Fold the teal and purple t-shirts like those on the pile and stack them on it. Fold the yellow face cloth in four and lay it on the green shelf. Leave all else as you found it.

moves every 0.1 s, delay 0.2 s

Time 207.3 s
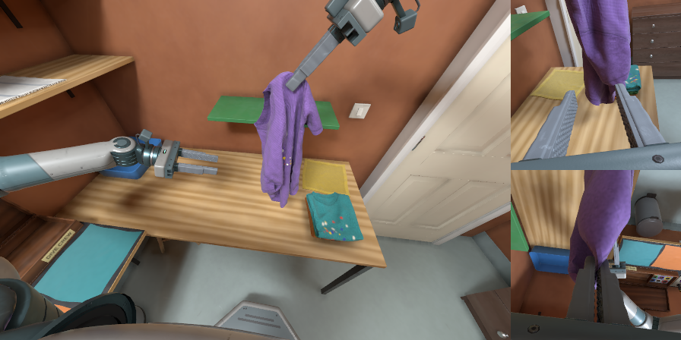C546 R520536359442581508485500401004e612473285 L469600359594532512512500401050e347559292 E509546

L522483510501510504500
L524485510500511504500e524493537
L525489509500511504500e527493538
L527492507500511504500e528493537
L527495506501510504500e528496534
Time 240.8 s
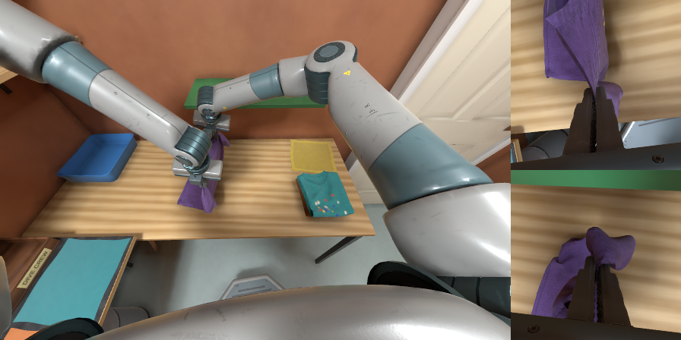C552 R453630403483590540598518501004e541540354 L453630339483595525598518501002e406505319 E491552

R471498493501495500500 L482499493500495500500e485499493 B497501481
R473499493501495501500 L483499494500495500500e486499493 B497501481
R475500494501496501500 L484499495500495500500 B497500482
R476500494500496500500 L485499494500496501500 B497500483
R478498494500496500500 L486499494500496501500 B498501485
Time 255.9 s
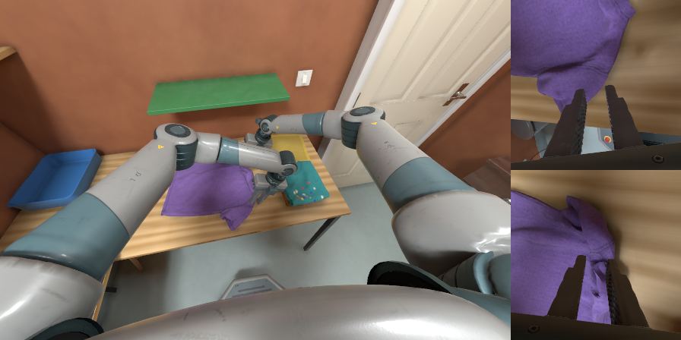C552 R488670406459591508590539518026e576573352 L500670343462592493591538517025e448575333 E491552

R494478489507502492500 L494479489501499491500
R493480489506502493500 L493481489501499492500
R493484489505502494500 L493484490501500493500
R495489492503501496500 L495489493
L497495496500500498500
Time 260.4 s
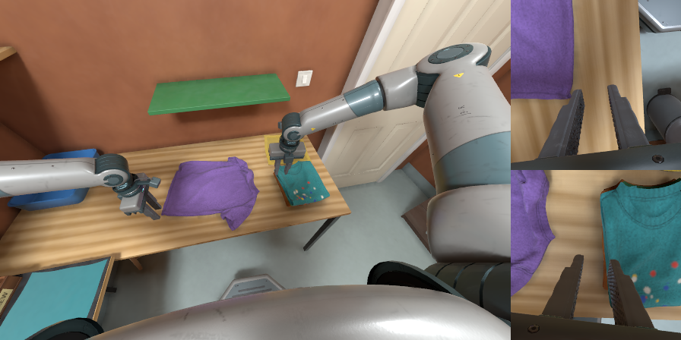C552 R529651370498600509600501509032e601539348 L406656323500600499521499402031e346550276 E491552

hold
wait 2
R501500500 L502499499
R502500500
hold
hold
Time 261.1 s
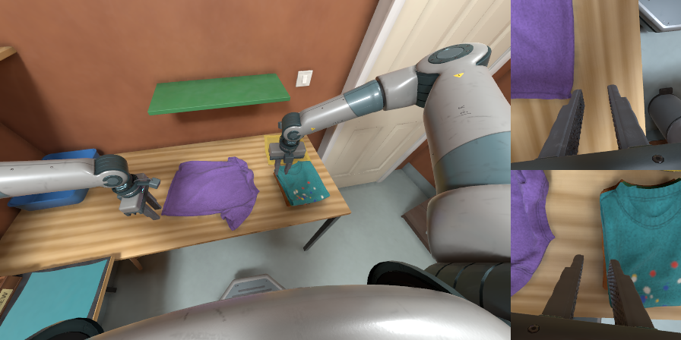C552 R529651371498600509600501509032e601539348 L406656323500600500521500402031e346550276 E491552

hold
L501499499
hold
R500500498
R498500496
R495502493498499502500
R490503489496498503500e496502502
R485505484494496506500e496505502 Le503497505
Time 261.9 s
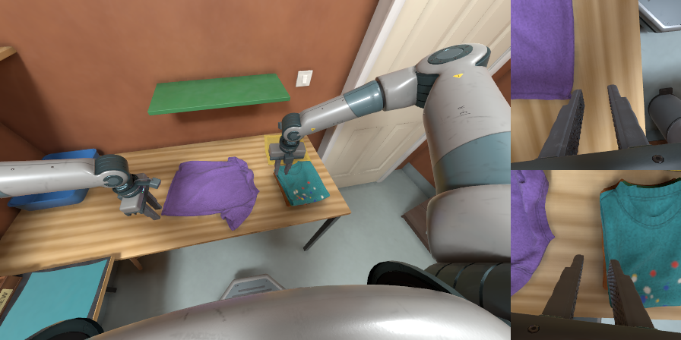C552 R529651370498600509600501509032e601539348 L406656323500600500521500402031e346550276 E491552

R479506478492495508500e494507503
R474507473491495510500e495510503
R469507470490494511500e496513503
R464505467489494514500e495513503
R459503465488494516500e495515503
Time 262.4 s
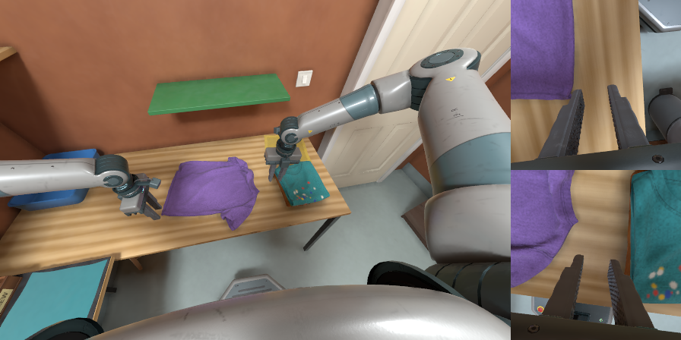C552 R521654362488599497598512515032e600541348 L406656323500600500521500402031e346549277 E491552

R455500464488495519500e493518503
R451497464488495520500e495521503
R448494465489496522500e493522503
R445491468490498524500e492522503
R443488473491501525500e493525502
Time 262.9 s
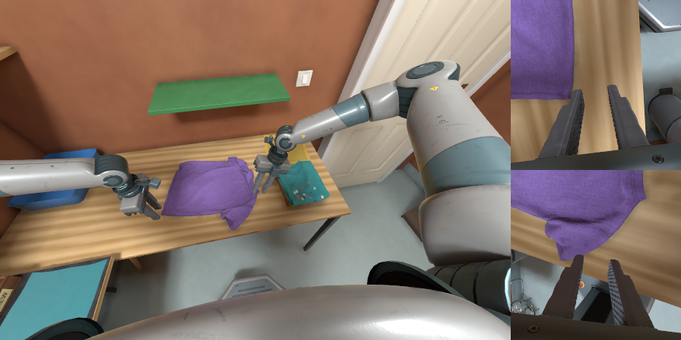C552 R502655347465591478590539518032e597547350 L406656323500600500521500402031e346549277 E491552

R443485479493503526500e494527501
R444483487495506525500e495529500
R446484495497509525500e492530500
R449486504498512523500e493532499
R454489513499516520500e493533498
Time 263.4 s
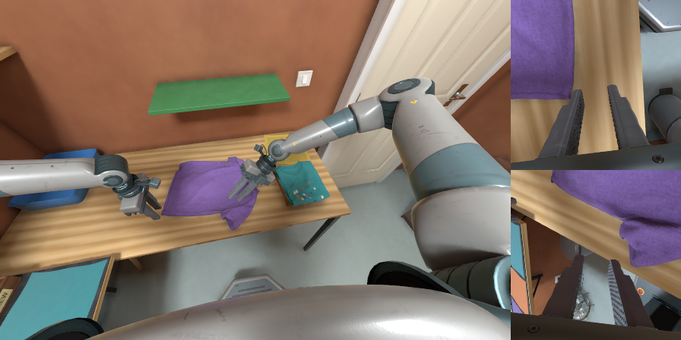C552 R477649337434569470570571510032e594556351 L406656323500600500521500402031e346549277 E491552

R461493521500519516500e495532497
R468496528501522512500e494530497
R477500534501525508500e495528496
R486504538499527504500
R496508540497529500500e497521496
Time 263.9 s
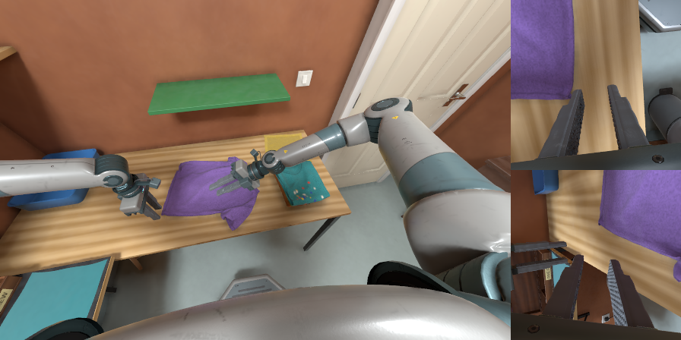C552 R458646345414549489550586494032e590568351 L406656323500600500521500402031e346549277 E491552

R504509541494530497500e498516497
R513510539491531494500e499510498
R521511535487531492500e500507498
R527510530485530491500e501502499
R533510523483529490500e503500499
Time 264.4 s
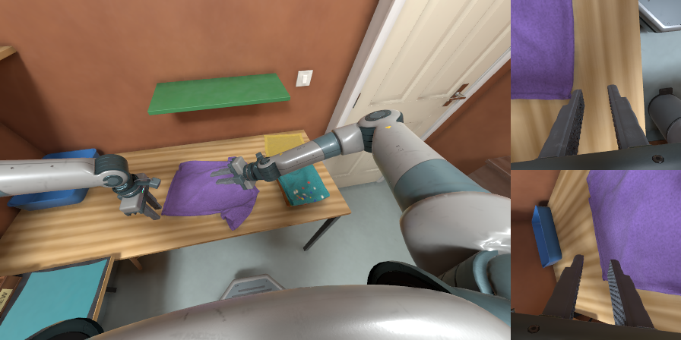C552 R457649362418552523544583466032e589575349 L406655323500600500521500402031e346549277 E491552

R537510514482528489500e503497500
R540510506481527488500e503497500
R541510498481525487500e502494501
R542509490481522486500e501494501
R542507483482520486500e502494501
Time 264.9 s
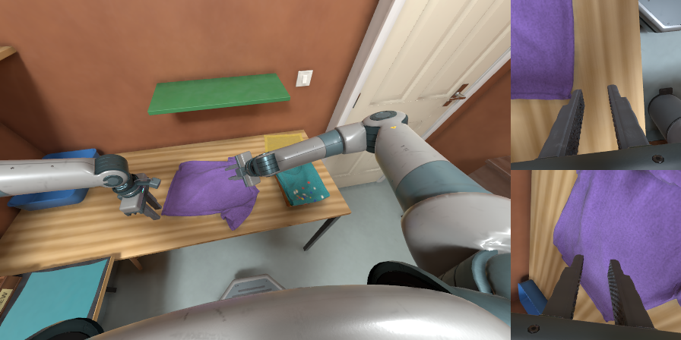C552 R472654371442572537533563429032e591575349 L406655323500600500521500402031e346549277 E491552

R541505477482517485500e502494501
R540503474483515485500e502495501
R538500471483513486500e500494501
R536499470484511486500e502495501
R533496470485509487500e502497500
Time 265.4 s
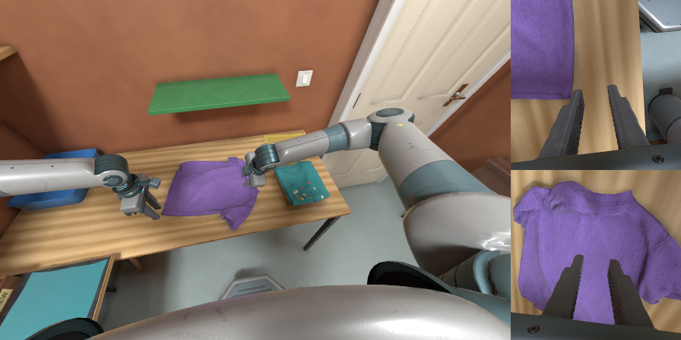C552 R490657363470591528521535408032e592573349 L406655323500600500521500402031e346549277 E491552

R530494470487507488500e501498500
R527493472488505489500e502498500
R524493475490504490500
R521493478491503491500
R518493481492502493500
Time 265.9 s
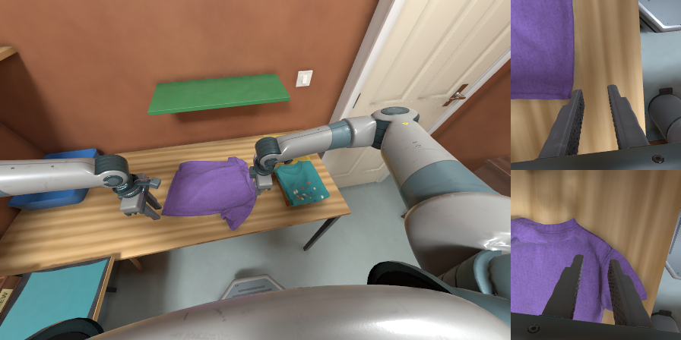C552 R503656350490599510513512402032e594572349 L406656323500600500521500402031e346549277 E491552

R514494485494502494500e502500500
R511495489496501496500
R507497492497501497500
hold
R502499498
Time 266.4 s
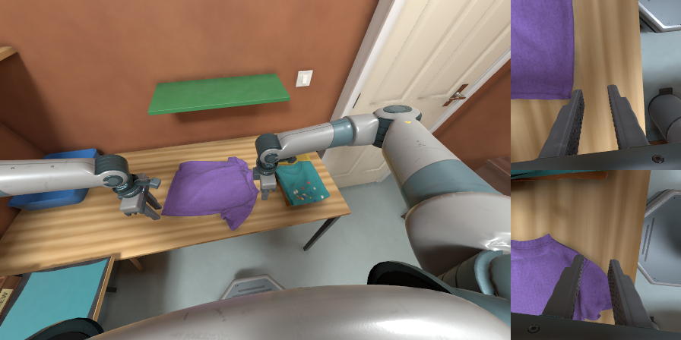C552 R510653344499600501511501401032e594571349 L406656323500600500521500402031e346549277 E491552

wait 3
R501499499
Re501502500 Le501503502
Re501503501 Le501505501
R501499499e501504501 L501498499e500506500
Re500504502 Le500506499
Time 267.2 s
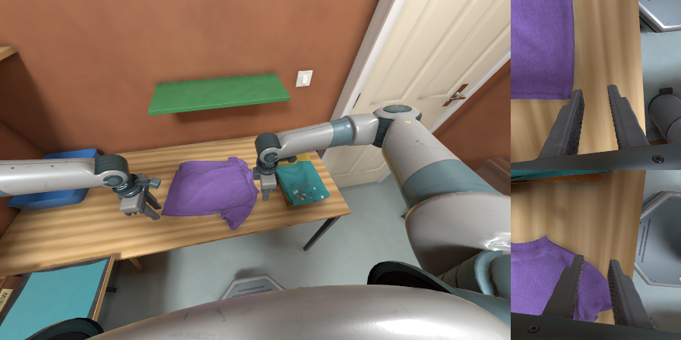C552 R510653343500600500510500401032e594571349 L406655323500600500521500402031e346549277 E491552

Re500504502 Le500507499
Re501506502 Le499510498
R501498499e501507501 Le500510498
Re501508501 Le500510498
Re501508502 Le499511498
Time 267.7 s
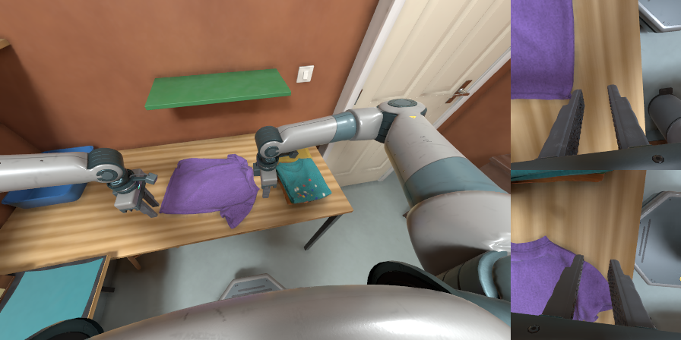C552 R510647343500600500511500401032e594566349 L406649323500600500521500402031e346546275 E491552

Re501509502 Le500513497
Re501510502 Le500513497
Re501510502 Le500514497
Re500510502 Le499514496
Re500510501 Le500516496
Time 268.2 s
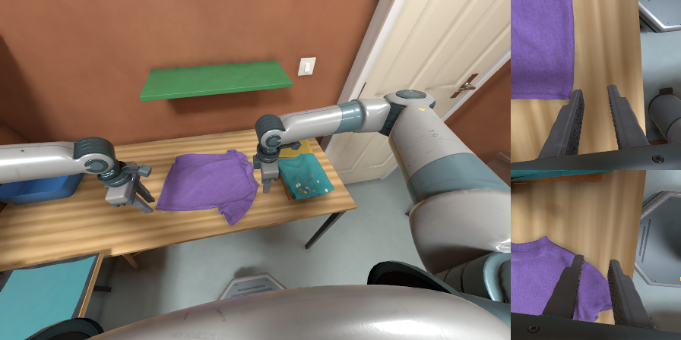C552 R510637343500600500510500401032e595561350 L406640323500600500521500402031e345541273 E491552

Re500510501 Le500516497
Re500509501 Le501514498
Re500510501 Le501514498
Re500511500 Le501515498
Re500510500 Le501515498
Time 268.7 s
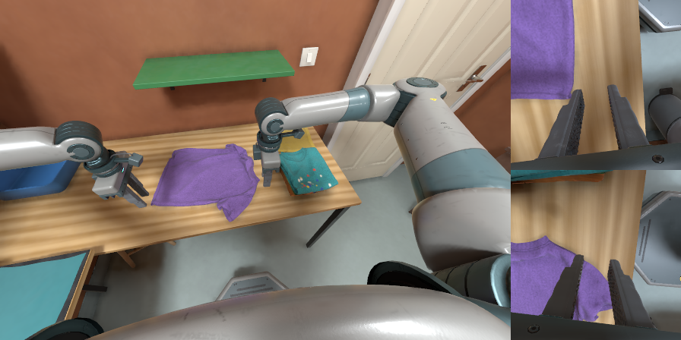C552 R510626343500600500510500401032e595554351 L406628323500600500521500402031e344536270 E491552

Re500509500 Le501514498
Re500509500 Le501515498
Re500510500 Le501515498
Re500510500 Le502514499
Re500510499 L501499500e502514499
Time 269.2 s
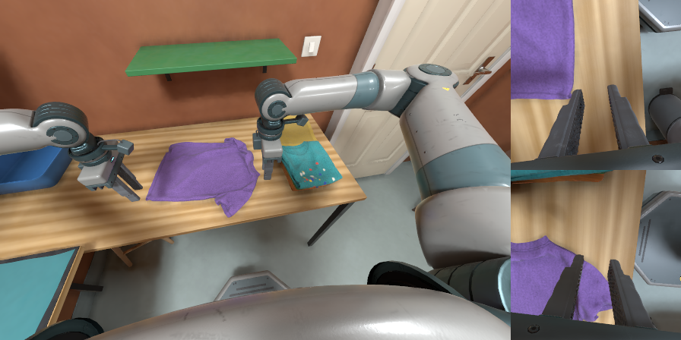C552 R510615343500600500510500401032e595547351 L406618323500600500521500402031e344532268 E491552

Re500510499 Le502515499
R501500499e499511499 Le502516499
Re499510499 Le502514500
Re500508499 Le502511500
hold
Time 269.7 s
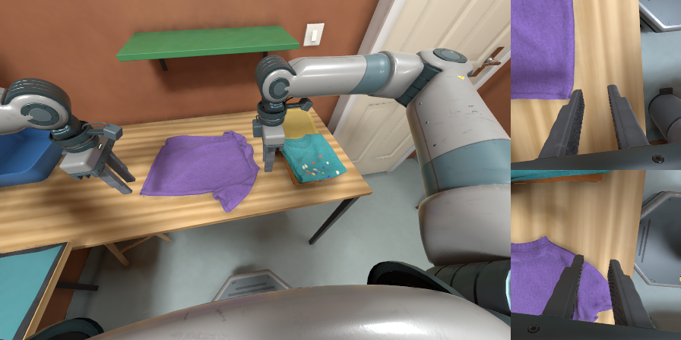C552 R511604343500600500510500401032e595540351 L406607323500600500521500402031e344527267 E491552

Re500506499 L501500499e502507501
Le501506501
R501501499
hold
hold
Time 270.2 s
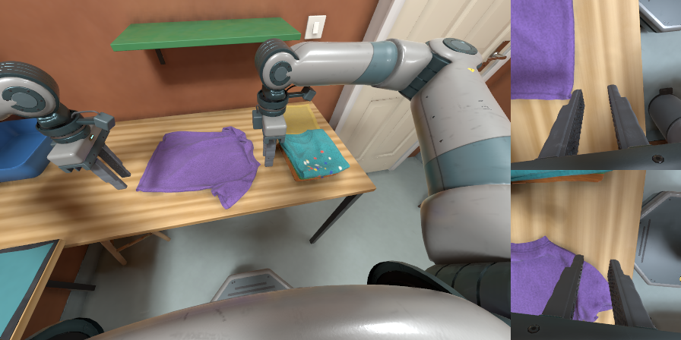C552 R510598343500600500510500401032e595536350 L406601323500600500521500402031e344525266 E491552

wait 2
R500503499 L505503506500501500500
R500507499 L509506514
R500510500 L514509522500502500500
R500512500 L516510526500502501500
R500513500 L518511529500503501500
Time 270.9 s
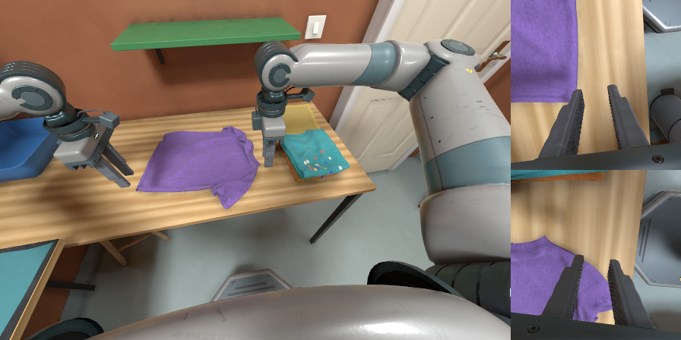C552 R510600343500600500510500401032e595537351 L408602327500600500520500402031e345525268 E491552

R500514499 L518511531500503500500
R499515499 L519512533501503500500
R499515499 L519513533501503500500
R499515500 L519513533501503500500
R499515500500500501500 L519512532500503500500e523504533
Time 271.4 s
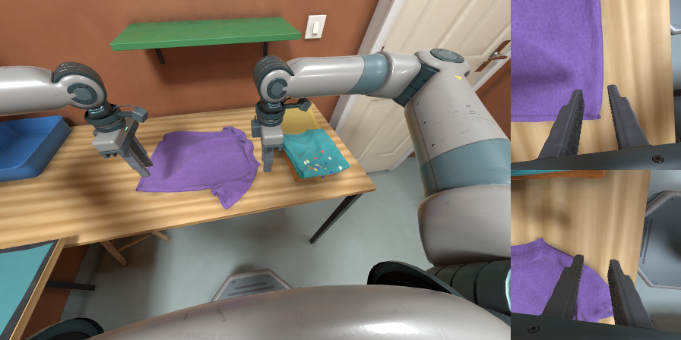C552 R510606343501600500510500401032e594541351 L415608340500600499516499401031e352525283 E491552

R499514499 L518512531e523504531
R499513499 L517511529501502500500e522504528
R500511499 L515509526501502500500e519506524
R499510499 L513508522501502500500e518504521
L509505514e512504514
